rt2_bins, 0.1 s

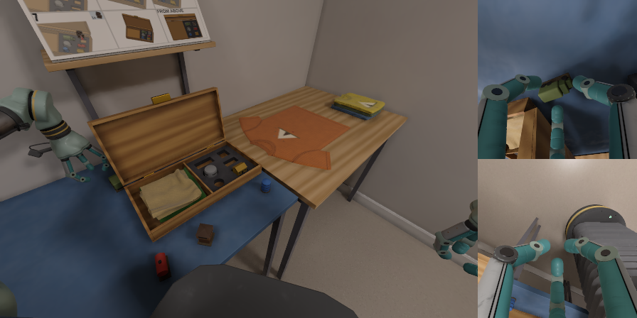R 362 -332 161, 0 0 -100, -87 50 0, 23, tips 0 -20 147, 17 9 146, -17 9 146. L 429 613 83, 7 -11 -99, 42 90 -8, 49, tips 0 32 147, 28 -16 146, -28 -16 147. Base. Head 15 40. Camera 107 23 526, 74 20 -64, 26 -97 0

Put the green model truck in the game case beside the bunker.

0 128 128 128 128 128 128 214 128 128 128 128 128 128 128 128 128 131 125 124 127 128 129 168 128 128 128 128 128 128 128 128 128 128 128 128 128 128
